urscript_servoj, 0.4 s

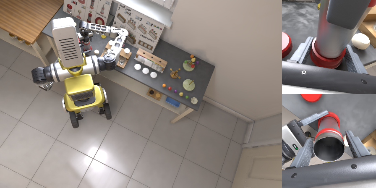R joints 68 36 -75 111 -106 98 60, 395 -116 118, 0 -1 -100, 20 -98 0, 68. L joints 9 9 -41 95 -124 39 -47, 395 -115 24, 33 -87 -38, -94 -35 0, 65. Torso joints 390. Base. Camera -593 -64 1734, 26 -21 -94, -28 -95 14
servoj([1.1886, 0.6239, -1.3136, 1.9302, -1.8517, 1.7069, 1.0438]) # right
rq_move(97) # right
servoj([0.1504, 0.1551, -0.7217, 1.6601, -2.1681, 0.6759, -0.8273]) # left
rq_move(104) # left
set_torso([0.390])
set_base([0.000, 0.000, 0.0000])

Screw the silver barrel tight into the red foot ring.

servoj([1.2456, 0.6387, -1.3799, 1.9323, -1.8155, 1.6538, 0.1047]) # right
servoj([0.1502, 0.1552, -0.7213, 1.6613, -2.1695, 0.6770, -0.8253]) # left
rq_move(144) # left
